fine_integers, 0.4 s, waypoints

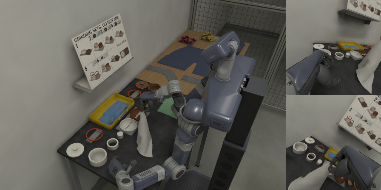R 389 123 273, 21 15 -97, 97 7 22, 0, tips 15 31 124, 18 45 124, 7 44 67, -10 42 60, -21 41 54. L 369 366 99, 10 -76 -64, -99 0 -15, 40, tips 15 -9 124, 15 -84 125, 7 -44 74, -10 -40 66, -21 -39 59. Base. Camera -92 982 1170, 38 -68 -63, -87 -49 1
38882,12302,27292,20710,22538,3964,0,1483,3066,12420,1758,4548,12374,656,4390,6726,-978,4176,6014,-2110,4072,5419,36861,36634,9870,16817,-18030,9382,3973,1497,-928,12423,1537,-8431,12534,652,-4371,7420,-975,-4047,6603,-2116,-3863,5921,0,0,0

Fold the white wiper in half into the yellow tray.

38890,12298,27270,20717,22538,3960,4,1573,3504,12327,1801,4228,12265,657,4415,6724,-986,4178,6031,-2080,4073,5355,36845,36659,9862,16823,-18026,9374,3923,1445,-933,12464,1483,-8340,12575,650,-4372,7432,-978,-4055,6619,-2093,-3862,5922,-2,1,5
